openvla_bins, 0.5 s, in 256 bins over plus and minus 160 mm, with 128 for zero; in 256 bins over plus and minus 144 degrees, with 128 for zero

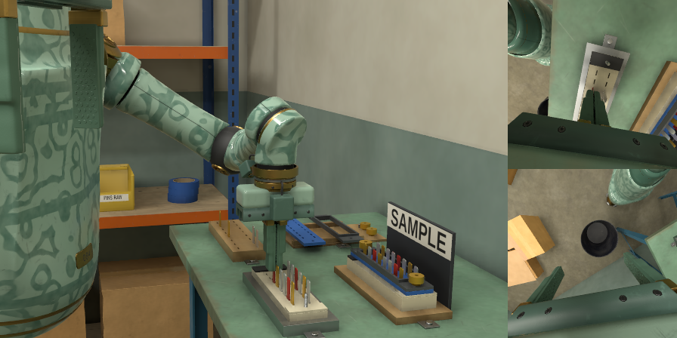R -130 -31 420, -1 98 18, 14 -18 97, 110. L 31 144 1003, -1 98 18, 96 -4 26, 1. Base. Camera 384, 1 -98 -18

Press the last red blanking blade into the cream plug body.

128 128 128 128 128 128 255 127 131 129 128 128 128 1 128 128 128
